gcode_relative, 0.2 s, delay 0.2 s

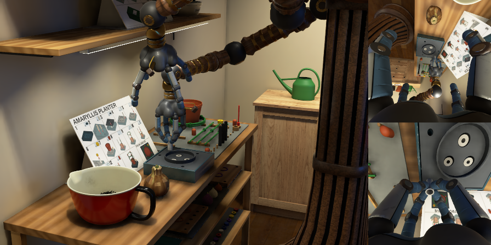R 570 244 102, 2 1 -100, 60 80 1, 15, tips 0 -17 179, 17 0 178, 0 18 179, -18 0 179. L 404 560 399, 13 -37 -92, 46 85 -28, 195, tips 0 110 179, 110 0 179, 0 -110 179, -110 0 179. Base. Camera -483 1939 775, 48 -83 -29, -86 -50 0

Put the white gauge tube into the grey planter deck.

T1 G91 G1 X0.0 Y0.0 Z0.0 A0.0 B0.0 C0.0 S21.0
T1 M100 (thumb) 0.0 -2.5 -0.4
T1 M100 (index) 2.4 -0.1 -0.5
T1 M100 (middle) 0.0 2.4 -0.5
T1 M100 (ring) -2.4 0.0 -0.5
